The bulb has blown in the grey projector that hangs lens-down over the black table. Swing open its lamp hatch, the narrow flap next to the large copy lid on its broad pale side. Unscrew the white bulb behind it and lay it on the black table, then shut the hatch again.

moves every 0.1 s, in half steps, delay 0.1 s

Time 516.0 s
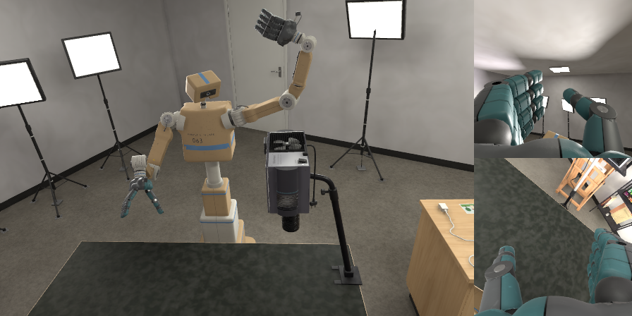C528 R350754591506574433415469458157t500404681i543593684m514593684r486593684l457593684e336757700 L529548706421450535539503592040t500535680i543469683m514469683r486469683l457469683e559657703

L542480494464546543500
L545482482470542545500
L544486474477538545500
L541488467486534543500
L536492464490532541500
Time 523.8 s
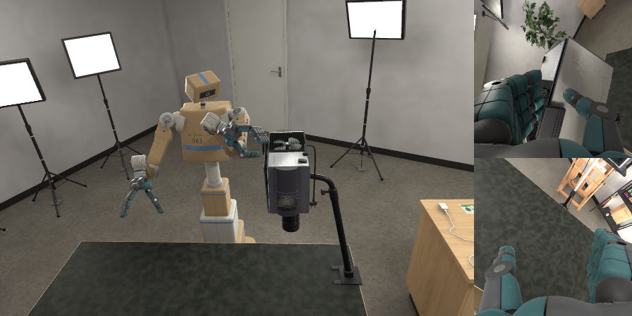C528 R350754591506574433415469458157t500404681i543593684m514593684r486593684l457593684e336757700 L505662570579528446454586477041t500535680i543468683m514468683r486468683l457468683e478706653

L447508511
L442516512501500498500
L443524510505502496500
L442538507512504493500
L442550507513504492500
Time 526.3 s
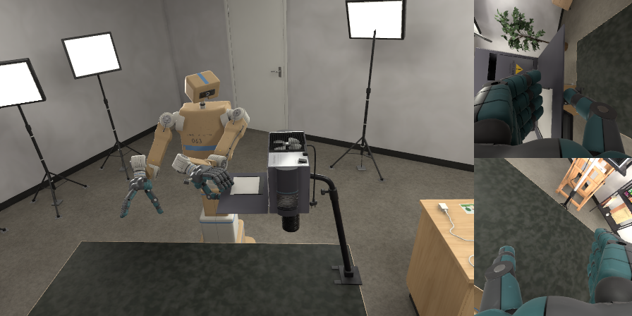C528 R350754591506574433415469458157t500404681i543593684m514593684r486593684l457593684e336757700 L458719574577535447459591500048t500538680i543465683m514465683r486465683l457465683e447735672

L501498506t500519500i500482500m500482500r500482500l500482500
Lt500519500i500482500m500482500r500482500l500482500
Li500488500m500488500r500488500l500488500
hold
L502496504
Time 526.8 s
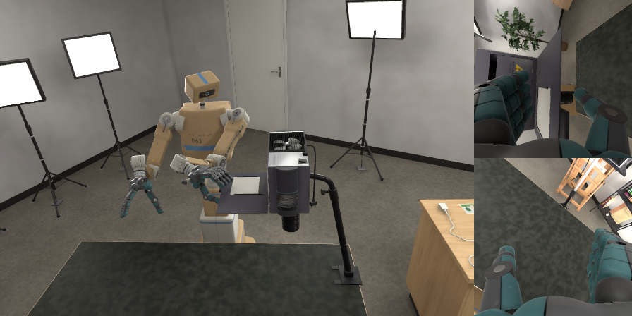C528 R350754591506574433415469458157t500404681i543593684m514593684r486593684l457593684e336757700 L457719575577535447459591500093t500560681i543441684m514441684r486441684l457441684e446734673

L498490496500502500500
L489476473504512501500
L483456457507520500500
L485430464505516496500
L501410477504508491500
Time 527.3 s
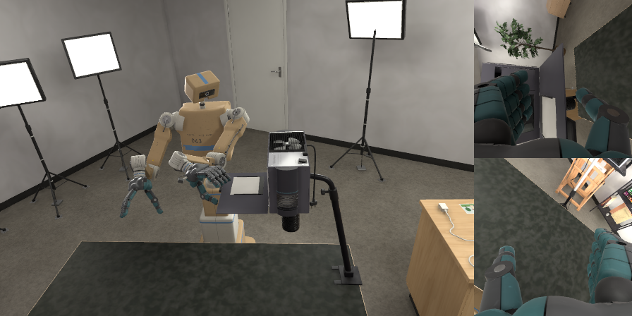C528 R349754591506574432415469458157t500404681i543593684m514593684r486593684l457593684e336757700 L454713568573536441460592507097t500563680i543440684m514440684r486440684l457440684e447729669

L525406480503502485500
L551420476502498482500
L580450469500494481500
L598474464499492483500
L605488461498492484500
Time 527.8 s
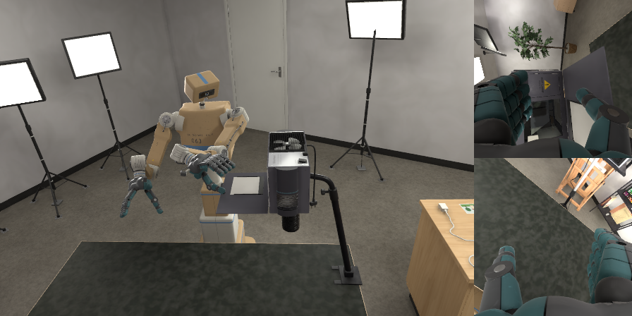C528 R349754591506573432415469458157t500404681i543593684m514593684r486593684l457593684e336757700 L466694559579526444475596509097t500563680i543440684m514440684r486440684l457440684e451714661

L602488462498492484500
L600488465499492483500
L588490472500494486500
L551494488
L518496502498500499500
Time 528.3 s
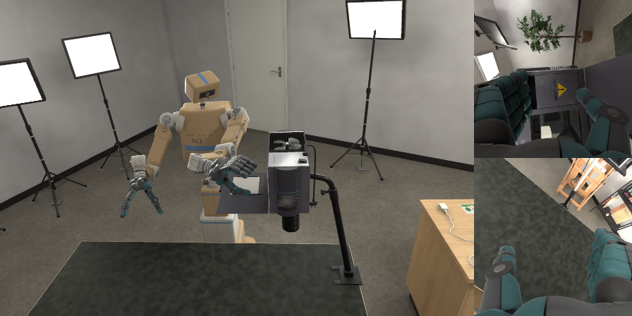C528 R350754591506574433415469458157t500404681i543593684m514593684r486593684l457593684e336757700 L491692548586515451488599508097t500563680i543440684m514440684r486440684l457440684e463708656

hold
hold
L528500502498502499500
L555502496
L563502496
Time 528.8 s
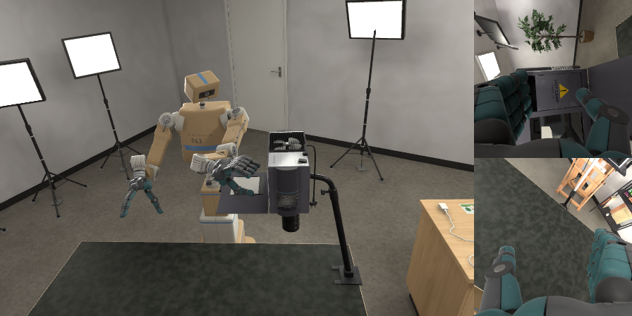C528 R349755591506574433415469458157t500404681i543593684m514593684r486593684l457593684e336757700 L495692548586514450488599507097t500563680i543440684m514440684r486440684l457440684e466709655

L550500500
L537498503
L528498504498500499500
L520500506
L512504508
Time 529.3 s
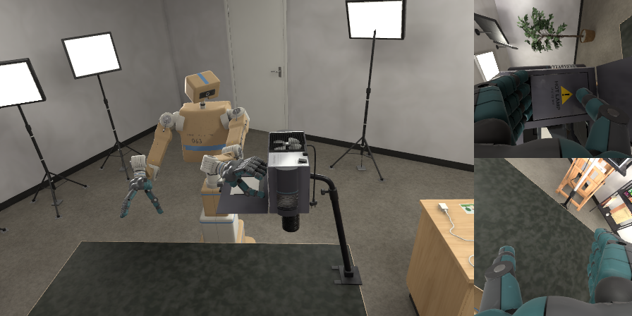C528 R349754591506574433415469458157t500404681i543593684m514593684r486593684l457593684e336757700 L505693546586513450489599507096t500563680i543441684m514441684r486441684l457441684e473712654

L507504507l500498500
L503502507
L493502507
L485502509
L477502509499500502500
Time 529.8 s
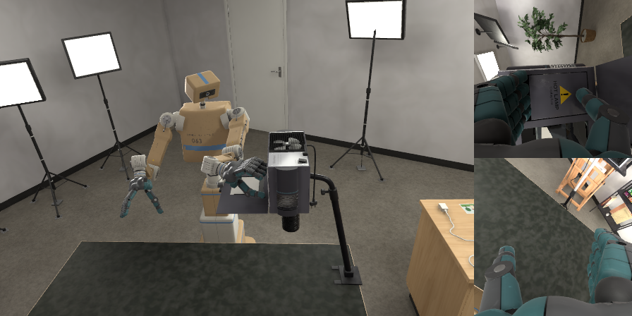C528 R350754591506574433415469458157t500404681i543593684m514593684r486593684l457593684e336757700 L505694546586513450489599507099t500563680i543439684m514439684r486439684l457439684e473713655

L472500510499500504500
L467500510498500511500l500501500
L464498507493498517500
L465496506490496522500l500502500
L468494505488496528500
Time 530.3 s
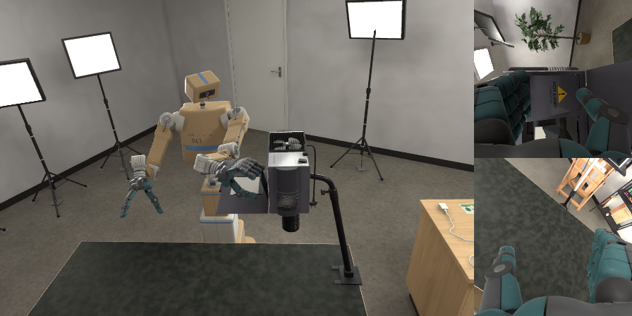C528 R349754591506574433415469458157t500404681i543593684m514593684r486593684l457593684e336757700 L495694546585519451480598503099t500563680i543438683m514438683r486438683l457438683e468708654

L471492505486498532500
L475488505483498529500l500502500
L476490508483496529500
L476492508481496528500
L475494510482496527500
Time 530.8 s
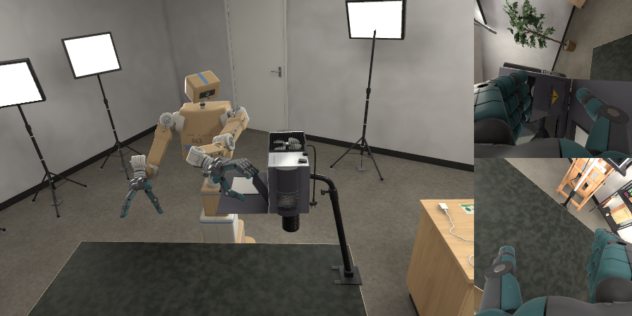C528 R350754591506574432415469458157t500404681i543593684m514593684r486593684l457593684e336757700 L486693545580534450455588488098t500563680i543439684m514439684r486439684l457439684e462694654

L477498509483496525500l500501500
L490496512488498514500
L502498518497500505500
Ll500501500
Ll500501500
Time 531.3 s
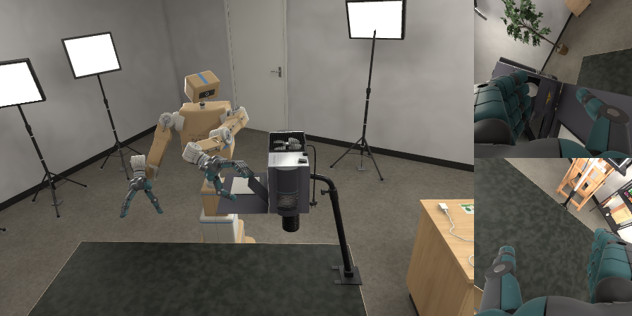C528 R349755591506574433415469458157t500404681i543593684m514593684r486593684l457593684e336757700 L481693544576540449443579478098t500563680i543439684m514439684r486439684l457439684e459685655

Ll500501500
Ll500501500
L500502514492500504500t500506500i500495500m500495500r500495500l500495500
L486510510481498514500t500512500i500489500m500489500r500489500l500489500
L477518506472496520500t500517500i500484500m500484500r500484500l500484500
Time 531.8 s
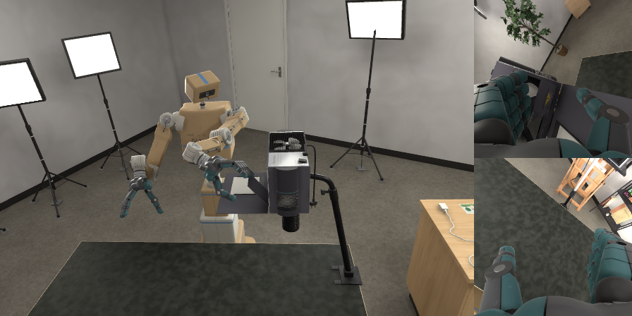C528 R349754591506574433415469458157t500404681i543593684m514593684r486593684l457593684e336757700 L480694543575540447441577475102t500565681i543437684m514437684r486437684l457437684e459686655

L473518504468496522500t500519500i500485500m500485500r500485500l500485500
L475518505470496521500t500518500i500483500m500483500r500483500l500483500
L478516505470498521500t500517501i500482500m500482500r500482500l500482500
L482514505470498521500i500486500m500486500r500486500l500486500
L486514503471496522500i500493500m500493500r500493500l500498501
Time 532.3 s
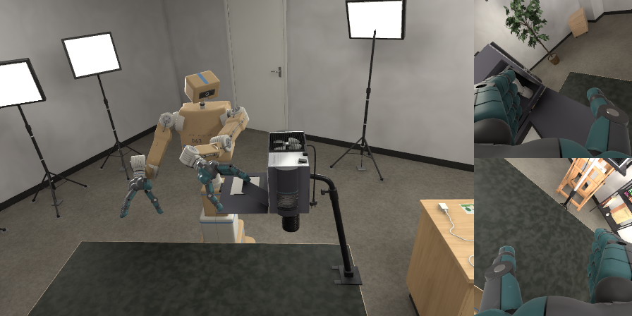C528 R349754591506574433415469458157t500404681i543593684m514593684r486593684l457593684e336757700 L471699541569539439429552454152t500589681i543411684m514411684r486411684l457411684e458696655

L487510501470496521500t500505499i500498500m500498500r500498500l500497500
L489510502470494521500i500499500m500499500r500499500l500499500
L493512503472494520500t500503499
L494510501475496517500
L499510502481496511500
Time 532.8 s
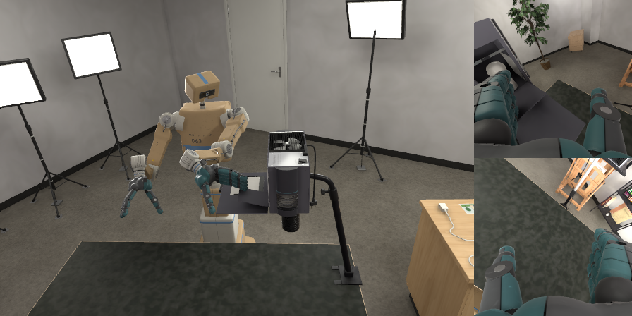C528 R349754591506574433415469458157t500404681i543593684m514593684r486593684l457593684e336757700 L467702539565535432424522439156t500596681i543406684m514406684r486406684l457406684e459705656

L504506505486496507500
L510500507491498503500
L516494508494498501500
L526482508491494499500
L536468507488490497500
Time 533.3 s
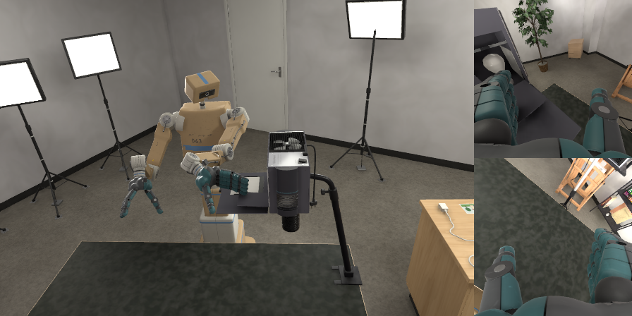C528 R349754591506574433415469458157t500404681i543593684m514593684r486593684l457593684e336757700 L468703539565530431425511435156t500597680i543406684m514406684r486406684l457406684e459710657

L551468507485486497500
L568478506482482495500
L579490504478480493500
L582496504478480493500
L563494506484484495500
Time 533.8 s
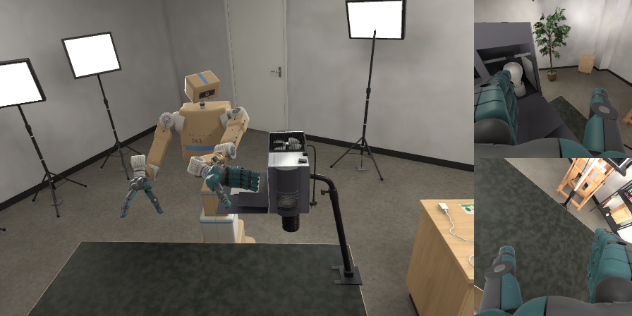C528 R350754591506574433415469458157t500404681i543593684m514593684r486593684l457593684e336757700 L484698538577516438437502423156t500597680i543406684m514406684r486406684l457406684e463708656

L532494509
L506494513498500499500
L500496514
hold
hold
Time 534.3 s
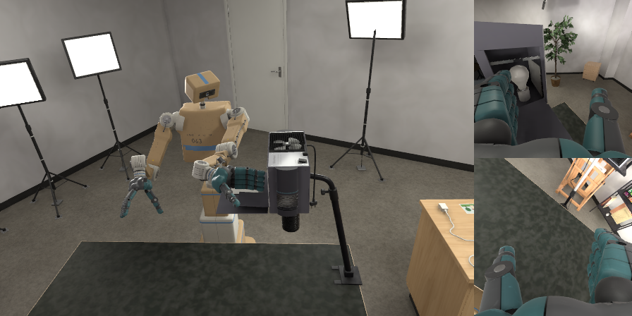C528 R350754591506574433415469458157t500404681i543593684m514593684r486593684l457593684e336757700 L490697538580512441441500419156t500597680i543406684m514406684r486406684l457406684e465707655

hold
hold
L506498513
hold
hold
hold
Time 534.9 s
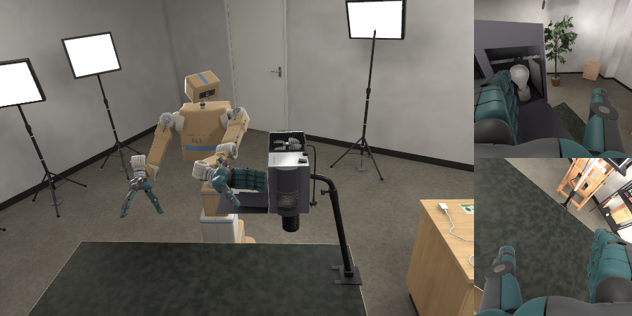C528 R350754591506574433415469458157t500404681i543593684m514593684r486593684l457593684e336757700 L490698538580512441441500419156t500597680i543406684m514406684r486406684l457406684e465708655

hold
L527500503502498504500
L551506495504494508500
L564504497
L560500506502500504500
L552500508
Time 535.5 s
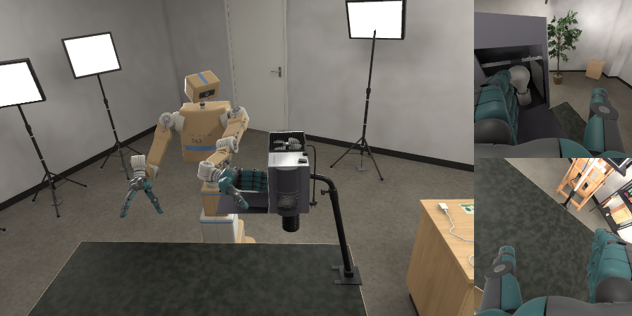C528 R349754591506573432415469458157t500404681i543593684m514593684r486593684l457593684e336757700 L499699535581516444443500418156t500597680i543406684m514406684r486406684l457406684e467699653

L541494508500504500500
L517494504500508500500
L493498500500510500500
L487498491500512500500
L486500486500514500500m500503501
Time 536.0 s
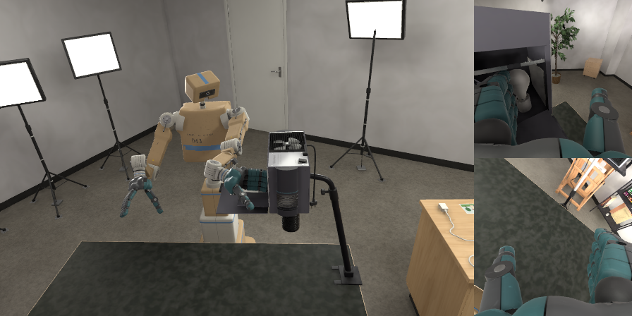C528 R349754592506573432415469458157t500404681i543593684m514593684r486593684l457593684e336757700 L503699533579516440440500420156t500597680i543405683m514405683r486405683l457405683e472703653

L492500483500516500500
L500500481500518500500
L512500482500518500500m500504501
L520500480499520502500m500506502
L517500482501518503500
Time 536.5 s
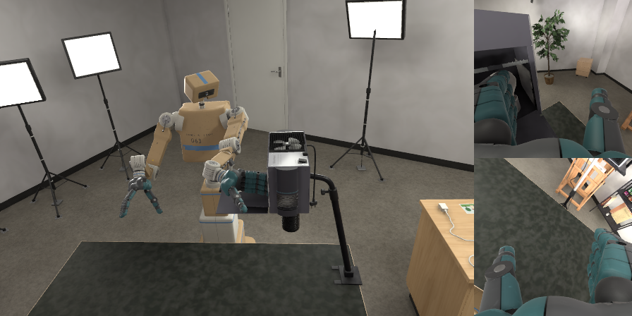C528 R349755591506573432415469458157t500404681i543593684m514593684r486593684l457593684e336757700 L499699528573515433432500426156t500597680i543405683m514405683r486405683l457405683e471701653

L506502494
L488498521500500500500m500502500
R496496509 L478494548500488500500
L499490564500478500500m500501500
L530492568498474499500m500500499
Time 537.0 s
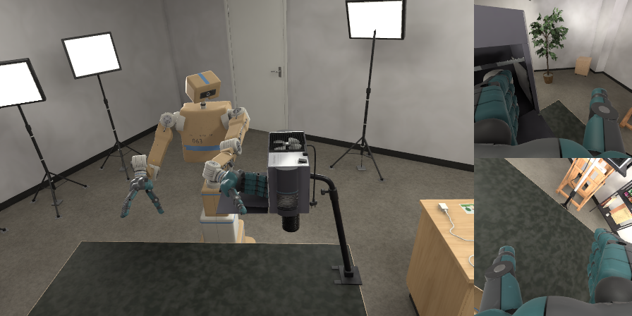C528 R350754591506574433415469458157t500404681i543593684m514593684r486593684l457593684e336757700 L498700528574517435434500425156t500597680i543408684m514408684r486408684l457408684e470701653

R502496501 L548496546498482499500m500499500
L549500520500494500500
R507496500 L528498504500502500500
L497496498500508500500
L481496492500514500500
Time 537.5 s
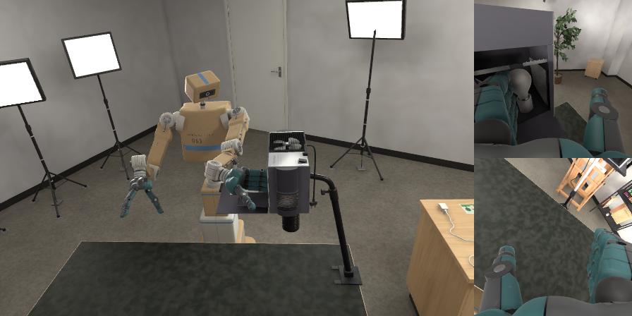C528 R350754591506574433415469458157t500404681i543593684m514593684r486593684l457593684e336757700 L505699533580516442441500419156t500597680i543405683m514405683r486405683l457405683e472703653

L484496487500516500500m500502501
L496498492m500503501
hold
hold
L511498509m500503500
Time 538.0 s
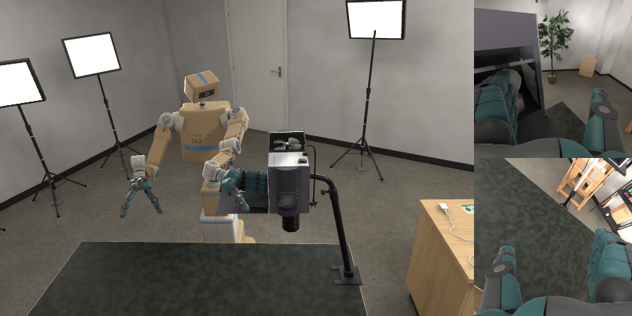C528 R349754591506574433415469458157t500404681i543593684m514593684r486593684l457593684e336757700 L501699530576516437437500423156t500597680i543406683m514406683r486406683l457406683e471701653

hold
L506496499502510501500m500503500
L501496491502516501500
L507496486500518500500
L518498483500516500500
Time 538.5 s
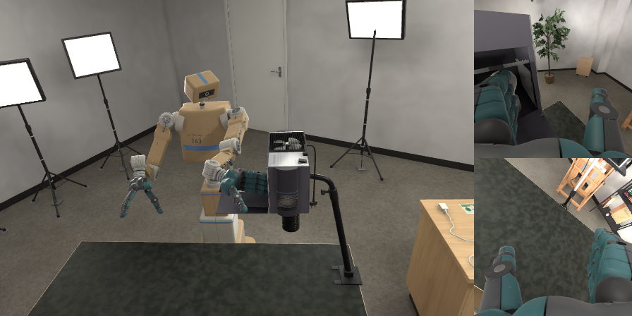C528 R349754591506574433415469458157t500404681i543593684m514593684r486593684l457593684e336757700 L499699528573516434433500426156t500597680i543406683m514406683r486406683l457406683e471701653

L513498492500514500500m500503500
L497498505m500502500
L482498527499498502500m500501500
L477492549499484502500m500499500
L501494560500476500500
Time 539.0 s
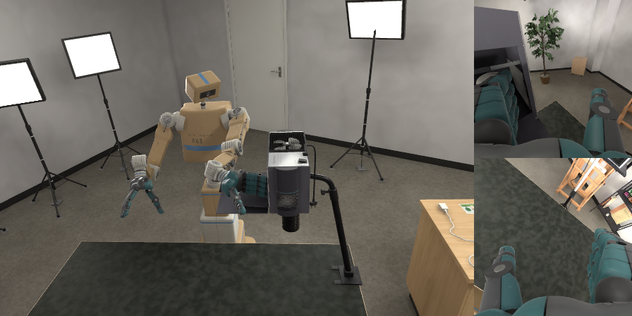C528 R350754591506574433415469458157t500404681i543593684m514593684r486593684l457593684e336757700 L498699526571517431430500428156t500597681i543407684m514407684r486407684l457407684e472703653

L532494564498472499500
L550496547500480500500
L548496522500494500500
L524496507500502500500
L494498501500508500500
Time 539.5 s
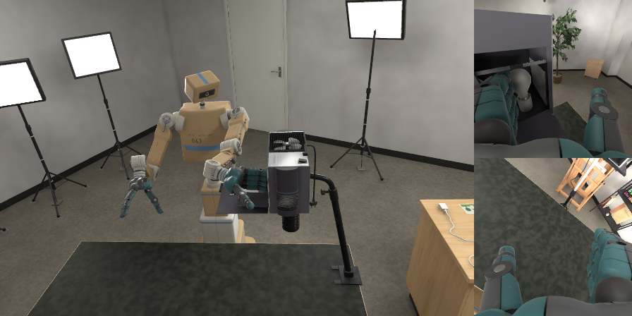C528 R350754591506574433415469458157t500404681i543593684m514593684r486593684l457593684e336757700 L505699534580516442442500419156t500597681i543406684m514406684r486406684l457406684e472702653

L479496496500512500500m500501500
L483498489500514500500
L491496489500516500500m500502500
L501496491500516500500
L512498489500514500500
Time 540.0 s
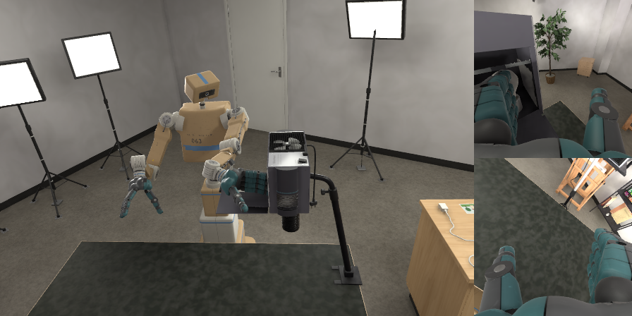C528 R349755591506574433415469458157t500404681i543593684m514593684r486593684l457593684e336757700 L499698529574516435434500425156t500597681i543406684m514406684r486406684l457406684e471701653

L519498489500514500500
L511498498499512502500
L494498508
L482496527500496500500
L480494549500484500500m500500499
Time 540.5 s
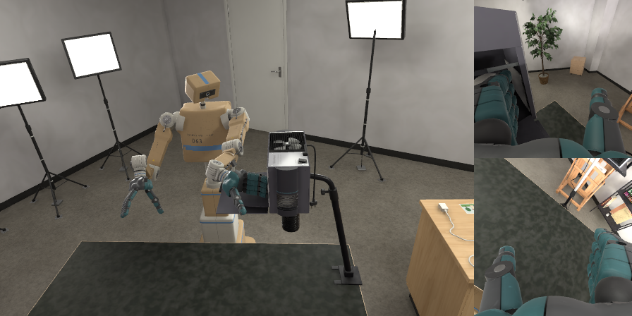C528 R350754591506574433415469458157t500404681i543593684m514593684r486593684l457593684e336757700 L499699524569516429428500430156t500597681i543407684m514407684r486407684l457407684e473703653

L504496563500476500500
L535496564498472499500
L551496546500480500500
L547496524
L524498507500502500500
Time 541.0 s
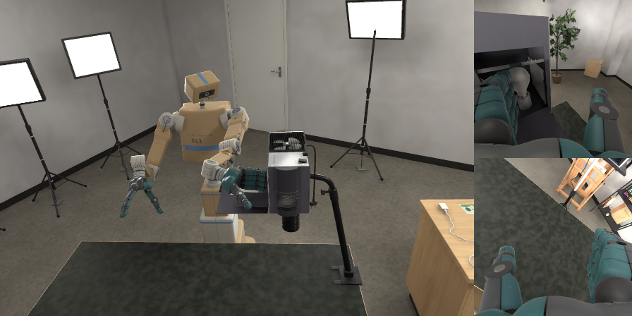C528 R349754591506574433415469458157t500404681i543593684m514593684r486593684l457593684e336757700 L503698534580517443442500419156t500597681i543407684m514407684r486407684l457407684e470702653

L494498498500508500500
L479496496500512500500m500501500
L484496492500514500500
L492498490500514500500
L499496490500514500500
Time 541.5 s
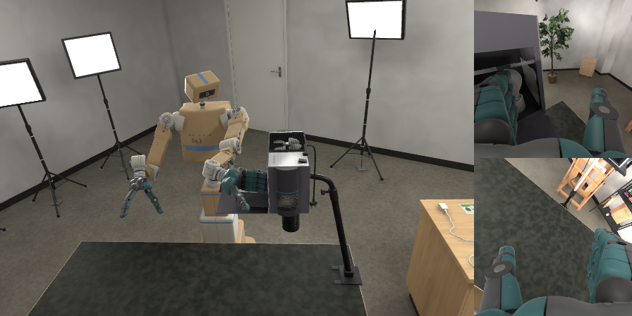C528 R349755591506574433415469458157t500404681i543593684m514593684r486593684l457593684e336757700 L500698530576516437436500423156t500597681i543406683m514406683r486406683l457406683e471701653

L507496497500512500500
hold
hold
hold
R502496504
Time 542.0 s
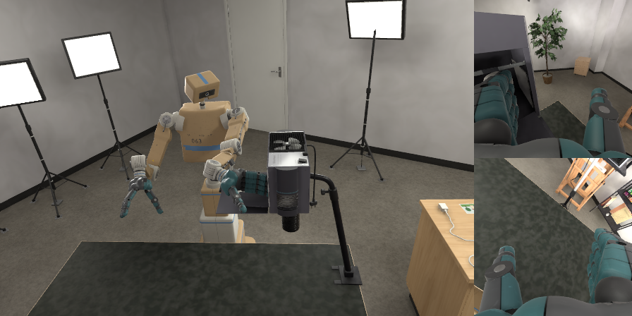C528 R349754591506574433415469458157t500404681i543593684m514593684r486593684l457593684e336757700 L499698527572516433432500427156t500597681i543407684m514407684r486407684l457407684e472702653

L510496514
L503496514
L490498515
L488498528499496502500
L499496545500486500500
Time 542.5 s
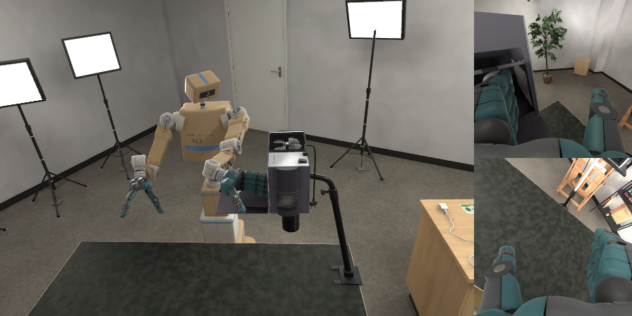C528 R350754591506574433415469458157t500404681i543593684m514593684r486593684l457593684e336757700 L497699527572517433432500427156t500597681i543407684m514407684r486407684l457407684e471701653

L519494551500480500500
R501496503 L536494548498480499500
R503496502 L542494535500488500500
L540498519
L519496508500504500500
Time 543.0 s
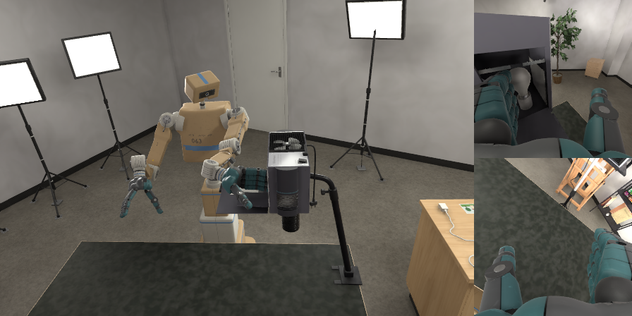C528 R349754591506574433415469458157t500404681i543593684m514593684r486593684l457593684e336757700 L503698534581516443442500418156t500597681i543407684m514407684r486407684l457407684e470701653

L493498500500508500500
L479498496500512500500
L481496492500514500500
L489498491499514502500
L494496491497514501500
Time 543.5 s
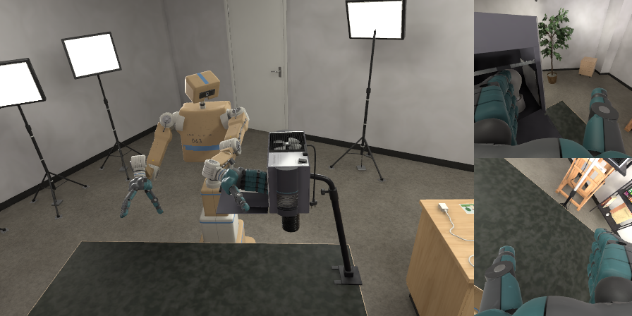C528 R350755591506574433415469458157t500404681i543593684m514593684r486593684l457593684e336757700 L500698530575517436435500424156t500597681i543406684m514406684r486406684l457406684e471702653

L493496500500510500500
L491498511500504500500
L491494528500494500500
L502496544500486500500
L519492551498482499500
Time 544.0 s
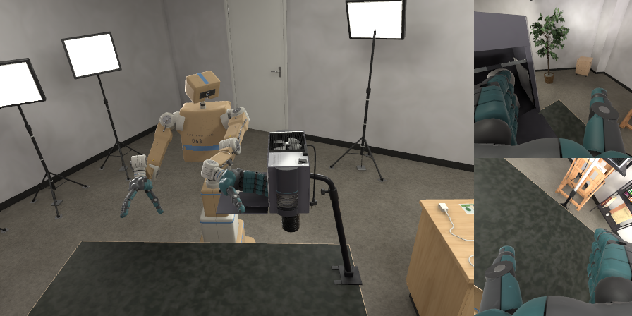C528 R350754591506574433415469458157t500404681i543593684m514593684r486593684l457593684e336757700 L497698529574517435434500425156t500597681i543406684m514406684r486406684l457406684e470700653

L537498549500482500500
L542494535500488500500
L537496520
L524498511
L507498507500502500500
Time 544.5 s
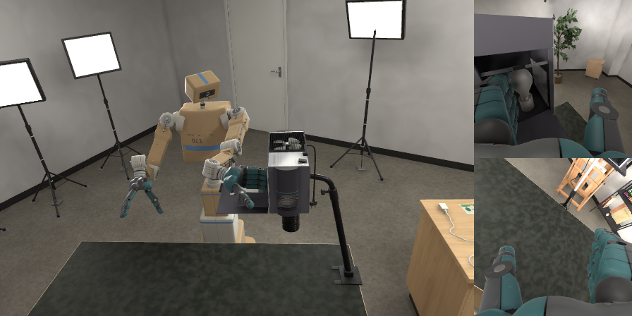C528 R350754591506574433415469458157t500404681i543593684m514593684r486593684l457593684e336757700 L504698535581516443442500418156t500597681i543406684m514406684r486406684l457406684e471703653

hold
hold
hold
hold
hold
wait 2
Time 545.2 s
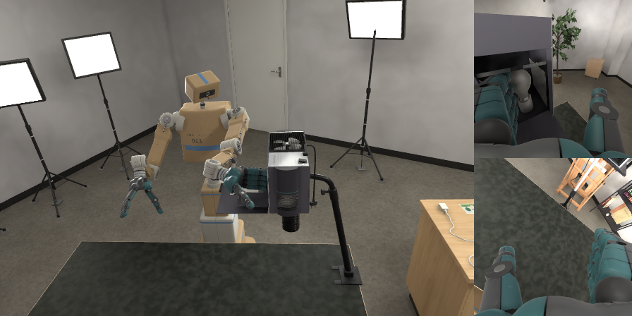C528 R350754591506574433415469458157t500404681i543593684m514593684r486593684l457593684e336757700 L504698534580516443442500419156t500597681i543406684m514406684r486406684l457406684e471702653

L503496517
hold
hold
hold
L496496509500504500500
L488496504500506500500
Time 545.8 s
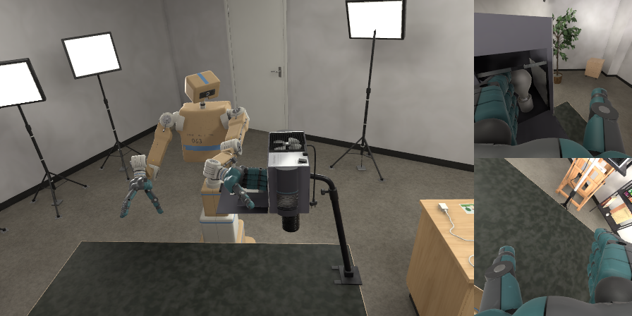C528 R350754591506574433415469458157t500404681i543593684m514593684r486593684l457593684e336757700 L504698534580516443442500419156t500596681i543406684m514406684r486406684l457406684e472703653

L486498500500508500500
L487496498497510501500
L489498498499512502500
L495496497500510500500
L499496497500508500500
